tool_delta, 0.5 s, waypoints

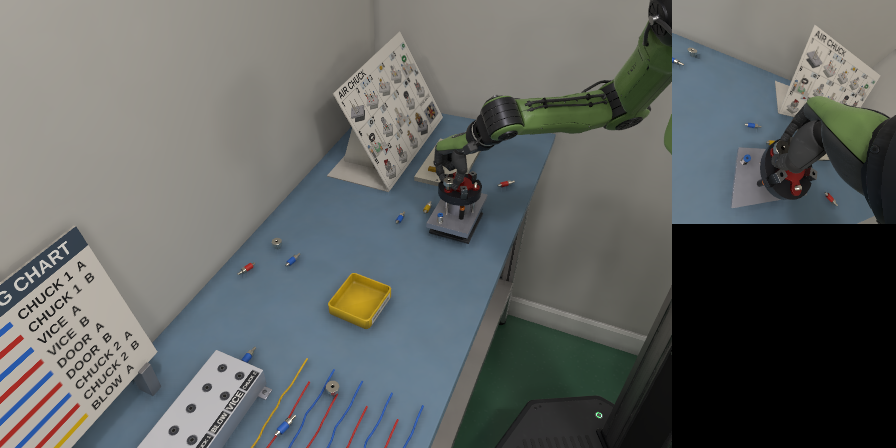R 206 747 1011, -2 100 -2, -59 0 81, 13, tips 16 27 125, 15 67 125, 7 45 74, -10 41 67. Base. Camera 898, -4 65 76, 100 7 0

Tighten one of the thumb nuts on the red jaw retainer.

R500500500500500500492t482507500i517495499m500500499r500500500 B500500500
